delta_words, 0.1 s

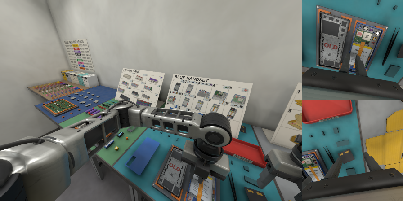R 362 356 135, 0 100 0, 87 0 -49, 67. L 150 377 183, 0 100 1, 87 0 -49, 17. Base. Camera 422, 0 46 89, 100 0 0

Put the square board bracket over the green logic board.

R left 29 down 22 away 1 ccw 9 tipleft 1 L left 47 up 13 away 29 ccw 3 B500500500
